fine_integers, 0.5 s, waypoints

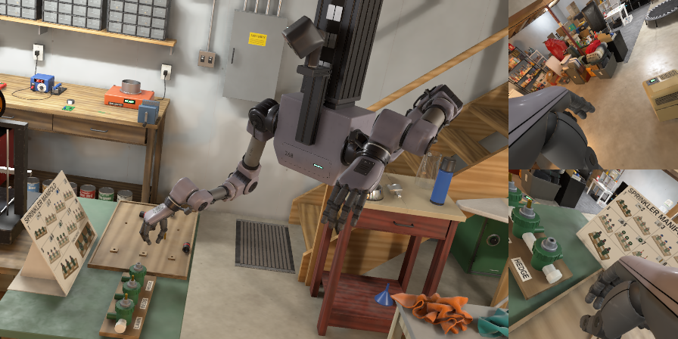R 373 -387 115, 0 0 -100, 89 -45 0, 17, tips 15 31 125, 22 63 125, 5 63 126, -11 40 66, -27 38 59. L 592 425 634, 0 0 -100, -100 0 0, 96, tips 15 12 123, 26 -105 124, 5 -106 125, -16 -106 122, -40 -102 103. Base. Camera 1662 929 1148, -76 -54 -36, -62 77 16
37306,-38701,11461,-26762,-16411,-48,1702,1525,3113,12458,2188,6310,12547,500,6321,12572,-1131,4007,6562,-2703,3753,5945,59240,42485,63419,22212,-22213,49,9600,1501,1197,12309,2592,-10542,12444,500,-10618,12530,-1612,-10635,12167,-3972,-10202,10318,0,0,0

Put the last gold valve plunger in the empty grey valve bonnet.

20636,-49716,6129,-29471,-10722,-17,1700,1539,3183,12461,2179,6317,12546,500,6328,12569,-1137,4016,6560,-2708,3759,5908,59244,42484,63418,22222,-22218,27,9600,1500,1194,12310,2592,-10540,12445,500,-10616,12531,-1612,-10635,12167,-3972,-10201,10319,2,5,0
